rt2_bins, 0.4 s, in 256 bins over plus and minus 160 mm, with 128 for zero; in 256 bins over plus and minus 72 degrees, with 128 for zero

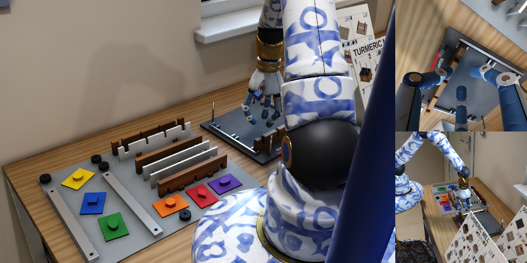R 375 -335 106, 0 0 -100, 99 -15 0, 33, tips 0 -24 147, 21 12 147, -21 13 147. Base. Camera -131 470 662, 57 -62 -54, -73 -68 1

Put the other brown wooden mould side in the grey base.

0 185 170 133 128 128 127 198 128 128 128 128 128 128 129 127 128 128 128 128
